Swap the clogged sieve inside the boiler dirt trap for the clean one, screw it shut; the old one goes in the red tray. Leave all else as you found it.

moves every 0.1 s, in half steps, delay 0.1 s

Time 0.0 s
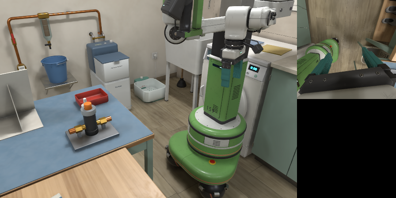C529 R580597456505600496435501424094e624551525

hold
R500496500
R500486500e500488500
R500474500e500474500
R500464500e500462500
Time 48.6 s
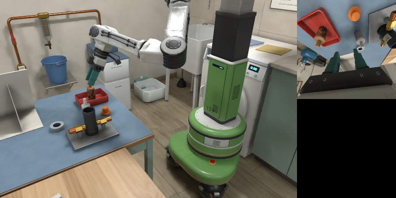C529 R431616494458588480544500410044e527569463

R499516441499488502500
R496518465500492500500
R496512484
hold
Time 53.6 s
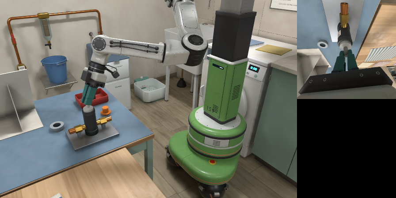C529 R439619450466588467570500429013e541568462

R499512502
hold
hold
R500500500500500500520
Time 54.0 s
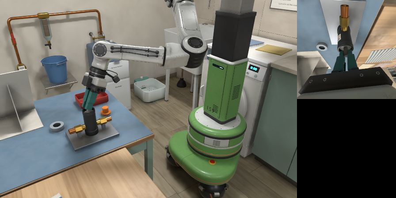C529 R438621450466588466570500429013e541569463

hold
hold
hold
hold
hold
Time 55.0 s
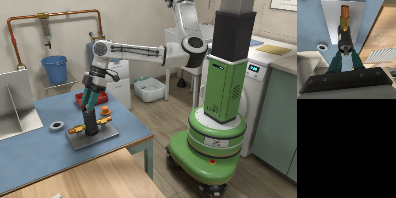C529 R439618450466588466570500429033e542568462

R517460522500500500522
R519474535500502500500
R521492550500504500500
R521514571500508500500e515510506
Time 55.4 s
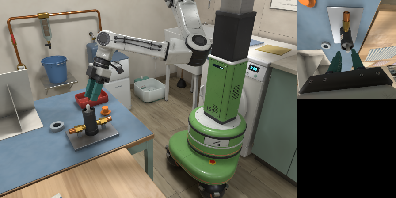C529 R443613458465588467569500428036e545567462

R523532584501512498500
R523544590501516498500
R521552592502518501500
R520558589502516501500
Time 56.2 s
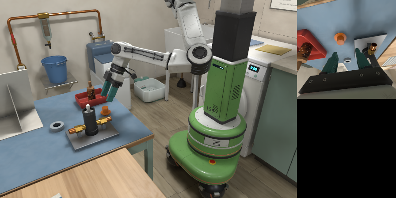C529 R450635492459588475553500415055e549580471

R499534518500504500500
R498518506
hold
hold
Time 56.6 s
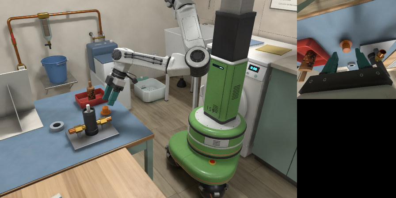C529 R450640495459588475551500414055e549582472

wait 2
R495508496500500500490
R490520493
R486532492
R482536490
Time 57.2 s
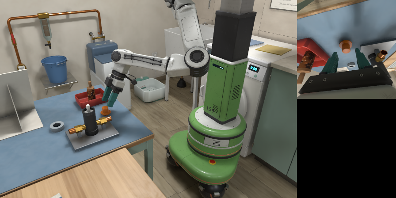C529 R449643494459588475551500414049e548583473

R484534491
R487526494
R493512496
hold
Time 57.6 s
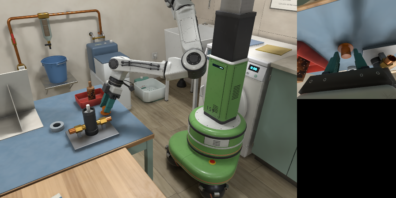C529 R446649492459588475551500414045e546585474

hold
R500500500500500500460
R500500500500500500460
R500500500500500500460
R500500500500500500460
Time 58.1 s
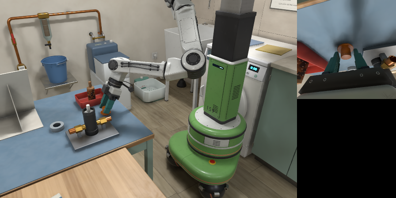C529 R445650492459588475551500414037e546585474

hold
hold
hold
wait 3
R500486500
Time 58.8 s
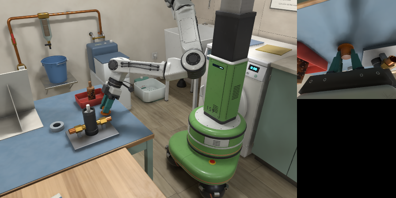C529 R445650492459588475551500414029e546585474

R500470500
R499444496500498500500
R498424491500494500500e491474481
R496412480501492498500
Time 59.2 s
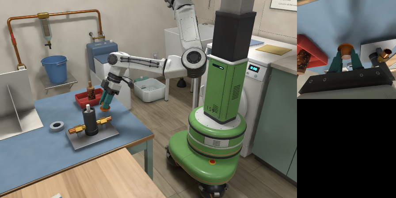C529 R445639491459588475553500415029e545582471

R495410467501490498500
R491410452500488500500
R489414438500486500500
R486422427500486500500e490456472
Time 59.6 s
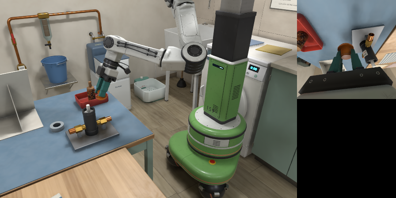C529 R444620481462588472560500420029e542575466

R485432416500486500500e491456472
R485446408499486502500e494462479
R484460406499488502500e496468484
R483478409498490501500
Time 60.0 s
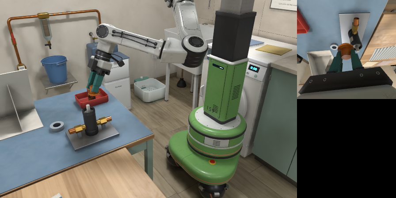C529 R440608462465588468568500426029e541566461

R486496421
R491512447500496500500
R496518472
R498514491
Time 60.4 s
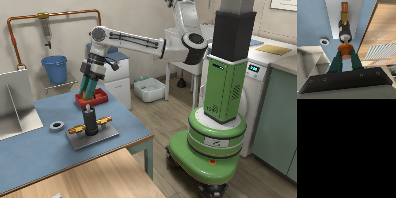C529 R438609450466588467570500429029e540565461

R501506498
hold
hold
hold
R502508501
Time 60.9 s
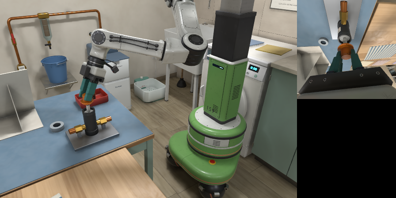C529 R438610449466588467570500429029e540566461

R502518501
R500530500
R500534500
R500530500e503510505
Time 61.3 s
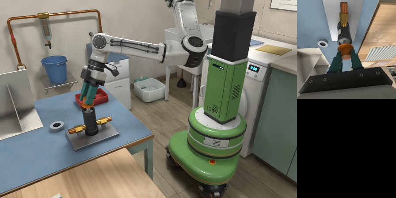C529 R438616449466588467570500429029e541569463

R500520500
R500516500
R501514502
R501508502
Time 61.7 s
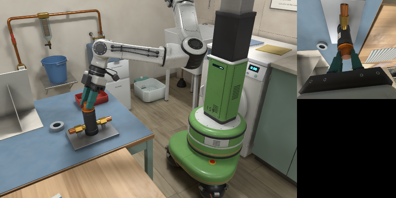C529 R438620449466588467570500429029e541570464

hold
hold
R500500500500500500517
hold
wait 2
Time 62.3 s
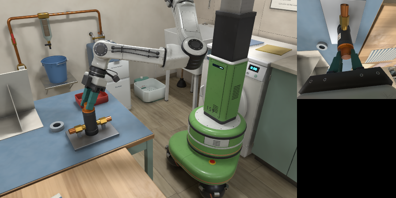C529 R438620449466588466570500429031e541571464

hold
hold
hold
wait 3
R505488506
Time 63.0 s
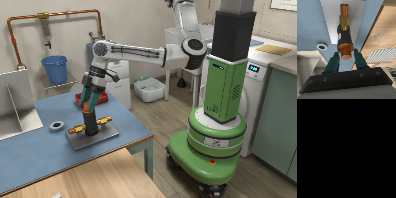C529 R438620449466588467570500429046e541571464

R510476509
R514462515
R514456517500498500500
R499454516504492499500e487480488
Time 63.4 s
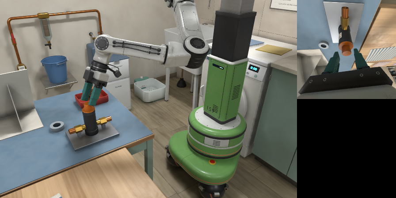C529 R441613452466588466571500429046e543569463

R477456516510486501538e460478486
R446466520516476501500
R423476519523464500500
R406492520527454500500
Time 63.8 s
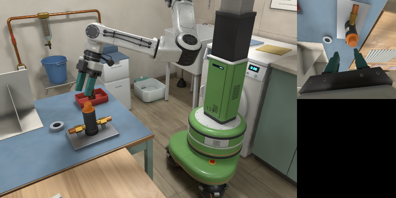C529 R431606456471591471582508443046e528566461

R403508519529444500500
R407528518530440498500e381500529
R416544517530438496500e391500537
R427560514529436494500e402504544
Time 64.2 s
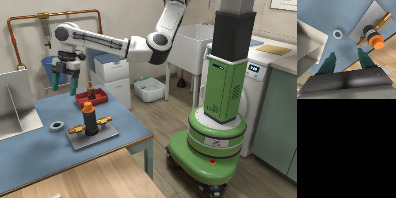C529 R411611460483597483598514486078e503565467

R440574513525436493500
R455586510521440492500
R469590507517446491500
R480590504513456491500
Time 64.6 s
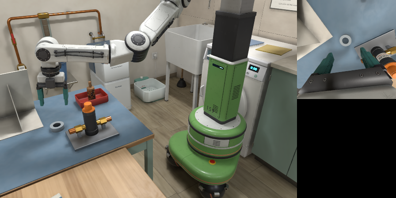C529 R400628462496600496595506531084e485567478

R489584501508466494500
R496564499504476495500
R499540498501488498500
R501518498500496500500
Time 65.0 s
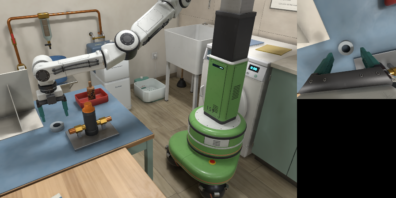C529 R399642463500600500588500548084e477568485

hold
hold
hold
hold
R500510500500500500490
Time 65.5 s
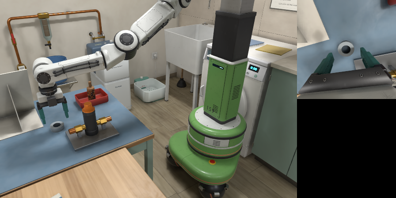C529 R399643463500600500587500549084e477568485

R500522500
R498536499
R498542499
R498540499499500502500
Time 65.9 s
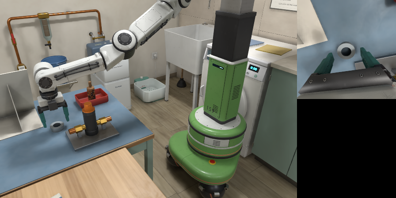C529 R399650463501600500587499549077e474568488

R498528499
R500514500
hold
hold
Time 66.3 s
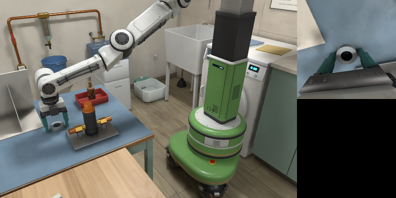C529 R399653463500600500587500549074e473568490

R500500500500500500460
R500502500500500500460
R500500500500500500460
R500500500
R500500500500500500460
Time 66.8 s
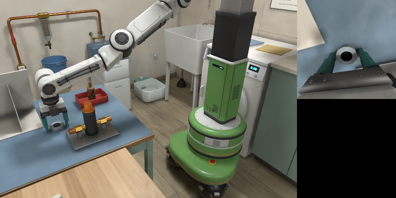C529 R398654463500600500587500549065e472568490

R500500500500500500460
R500498500500500500490
R502498501500500500490
R502500501500500500490
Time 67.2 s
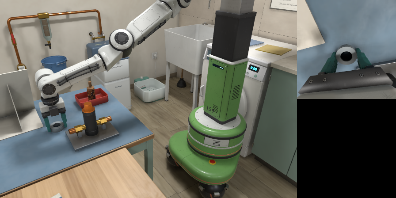C529 R398654463500600500587500549058e472568490

R500500500
hold
hold
hold
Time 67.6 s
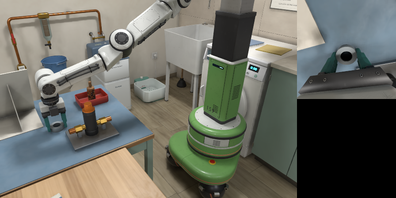C529 R398654463500600500587500549058e472568490

hold
R502486501
R502468501500498500500
R507444498500490500500e532500468
R514424496500482500500e542496458
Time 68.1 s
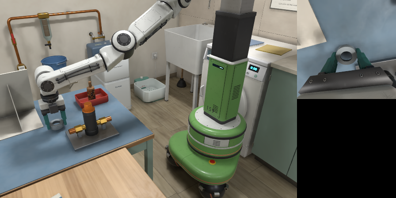C529 R399647462500600500586501551058e476569486

R529408492500474500500
R541404489501466498500
R552406486502458499500
R559408484502454499500
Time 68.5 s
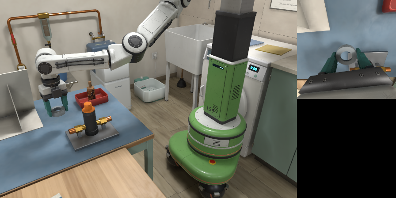C529 R407628460499600499571501570058e489569477

R568414481501452498500
R573420480501452498500e560498466
R578428477501452498500
R582436476500456500500e567496470
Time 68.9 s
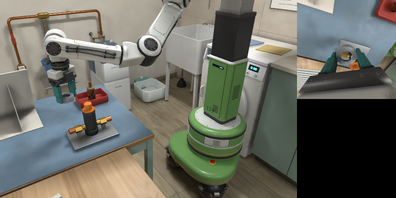C529 R422611456500600499543501590058e502570470

R580458478502464501500e569494472
R571480479502472499500e566494476
R557510483502478499500e555500485
R541532489501482498500e542514498
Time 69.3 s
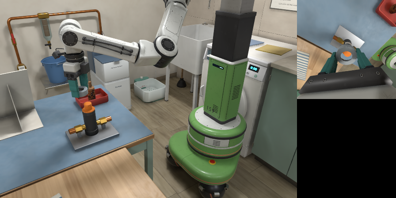C529 R437606452500600500522500598058e516569465

R523538494500488500500e524518505
R509532497500494500500
R502518499500496500500
hold
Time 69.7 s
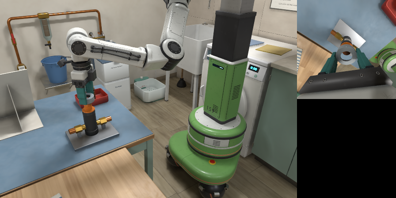C529 R440613451500600500516500599058e519573466

R500500500
hold
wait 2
R500508500
R500520500
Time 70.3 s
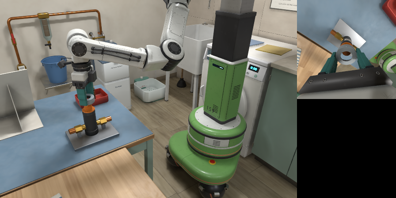C529 R440614451500600500515500599058e519573466

R500530500
R500534500
R499530502
R500522500
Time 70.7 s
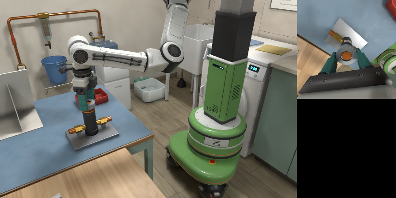C529 R440621451500600500515500599058e520576468

R500516500
R502514501
hold
hold
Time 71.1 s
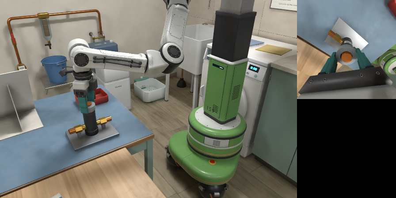C529 R440622451500600500515500599058e520577468

R502508501
R502500501
R500494500
R500488500
R499488502
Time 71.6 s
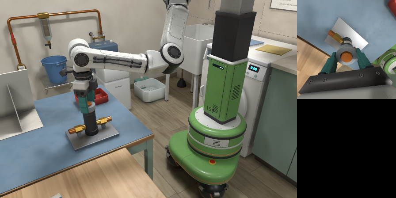C529 R440621451500600500515500599058e520577468

hold
R500498500
hold
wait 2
R500506500
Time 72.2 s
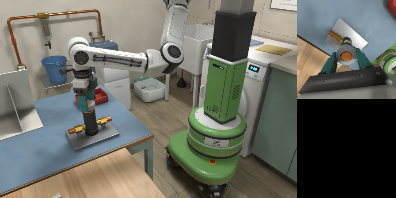C529 R440620451500600500515500599058e520576468

R500514500
R499516502e502502501
R500514500
R500514500
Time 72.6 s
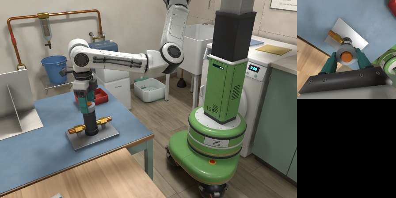C529 R440623451500600500515500599058e520576468

hold
hold
R500502500500546500500
R500502500500594500500e506478485
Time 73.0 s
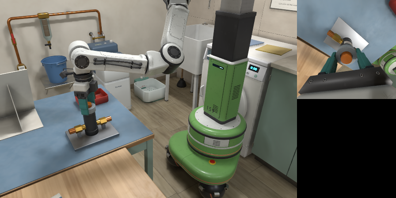C529 R440623451500600500527500596058e520576468

R500502500500612500500
R500502500500612500500
R499502502500612500500e505472483
R499502502500614500500
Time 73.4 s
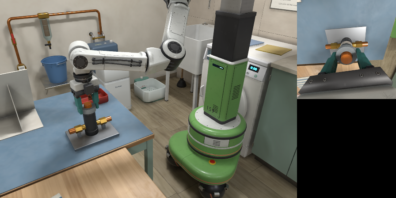C529 R440624451500600500589500545058e521571464

R499500502500614500500
R501500502500612500500e503476488
R501500502500612500500
R501500502500612500500
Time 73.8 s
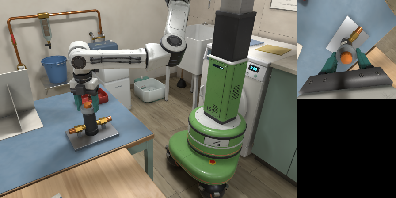C529 R440624451500600500593500464058e522565462

R501500502500612500500e503476488
R502500501500612500500
R504500501500614500500
R504500501500614500500e503480490
